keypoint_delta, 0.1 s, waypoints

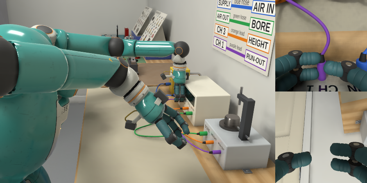R 119 337 601, 73 67 -12, 14 3 99, 23, tips 0 -21 130, 12 19 130, -12 20 131. L 188 474 1201, 0 100 -1, -4 1 100, 3, tips 0 12 129, 12 -9 130, -12 -9 130. Base. Camera 512, 1 34 94, 100 -2 0

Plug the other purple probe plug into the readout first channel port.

R500500501t500499499i500501500m500501500 L501501498500500511501500490t500507502i500491501m500492500 B500500500
